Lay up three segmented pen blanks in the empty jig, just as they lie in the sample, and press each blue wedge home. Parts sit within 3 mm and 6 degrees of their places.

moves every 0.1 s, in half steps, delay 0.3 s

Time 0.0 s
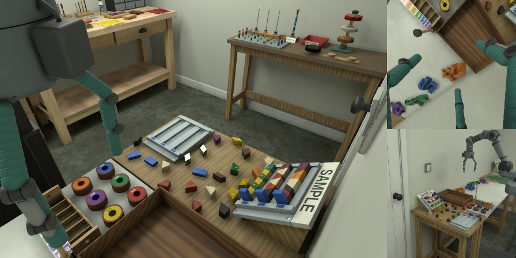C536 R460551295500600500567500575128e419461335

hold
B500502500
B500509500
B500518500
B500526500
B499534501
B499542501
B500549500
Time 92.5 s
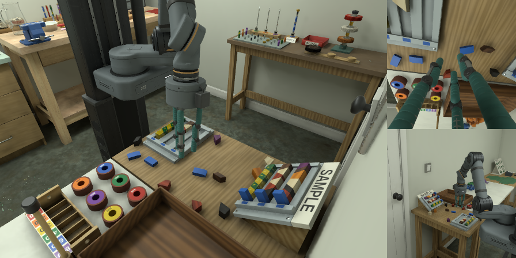C536 R492608374496598483596508525038e484499435

R523502392497462498500
R519506411496468500500
R514508438496476500500
R509504470497488498500
hold
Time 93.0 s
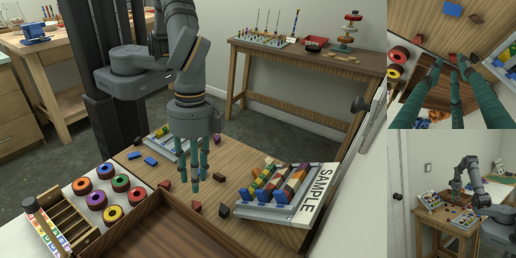C536 R499608345503598482581508558038e485507412

hold
hold
R501512498498500499500
R499524497
R500534500
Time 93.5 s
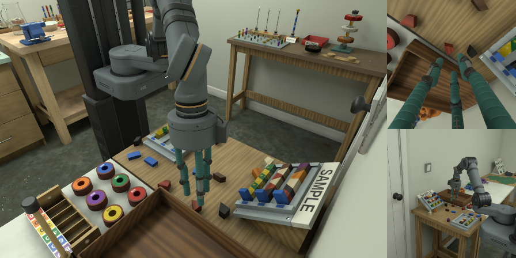C536 R500609339505598481576509564038e484511405

R502538501
R500538500
R500536500
R500530500e504520500
R500522500e503516502
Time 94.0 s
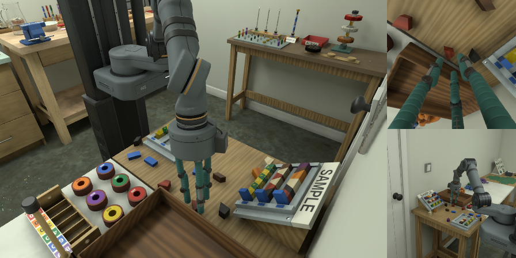C536 R500617339505598480576509564038e485513403

hold
hold
hold
R500500500
R500500500500500500485
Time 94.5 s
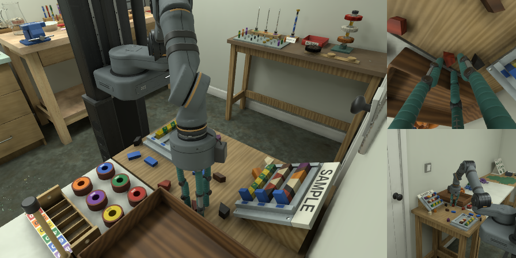C536 R500623339506598480576509564038e486518402

hold
hold
hold
hold
hold
R500498500500500500495
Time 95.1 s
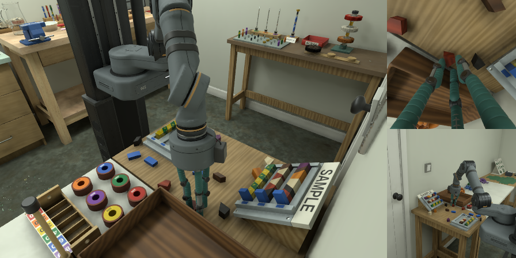C536 R500623339506598480576509564027e486518402

R500486500
R500472500
R500460500
R498456503500502500500
R493466526500510500500
R485480556502520501500
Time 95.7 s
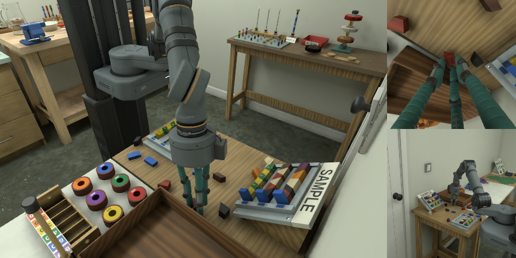C536 R500619339506598480576509564026e485516403

R475486588503534499500
R467488613504544500500
R464492623503546502500
R463494624503548502500
R462498626503548502500
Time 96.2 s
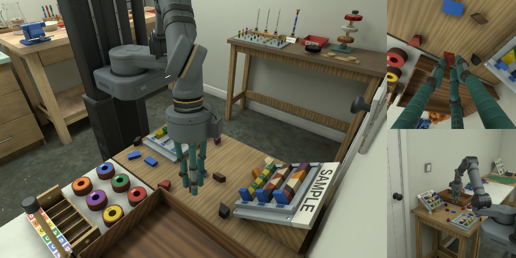C536 R497611350503598479585508552026e484507415

R463502624503548502500
R462506626502548504500
R464508623501546503500
R471512599501538503500
R478512571501528503500
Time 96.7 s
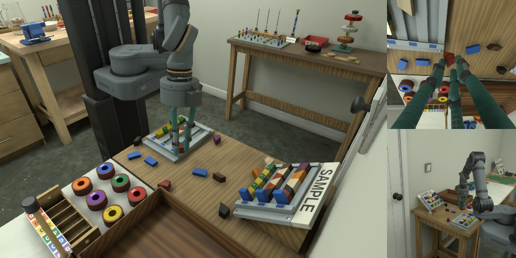C536 R488610380496598481599507515026e482497441

R489508538501516503500
hold
hold
hold
hold
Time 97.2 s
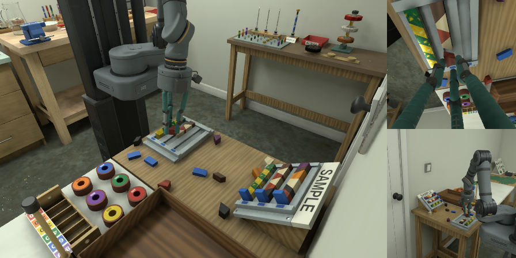C536 R480612407488598483598508480026e480494456

hold
R500518500
R500534500503498499500
R501532498
R501524498
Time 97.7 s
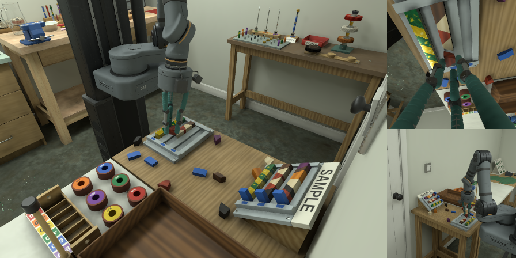C536 R480613407488598483598509480026e481494456

R501514503
R504506505
hold
R502500501
hold
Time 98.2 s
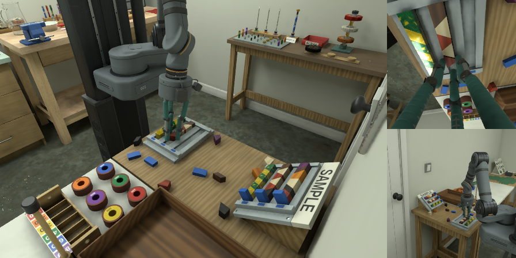C536 R480619408488598484598508481026e482497450

hold
R500500500500500500512
hold
hold
hold
hold
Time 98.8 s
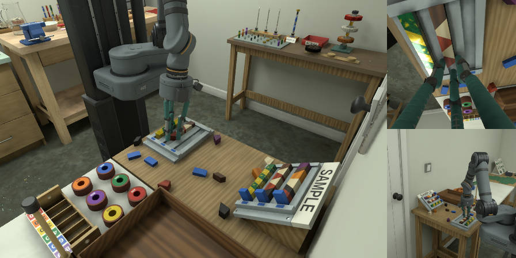C536 R481619408488598484598509481027e482497451

hold
R500496500
R500488500
R500480500
R500474500
R507474488500494500500
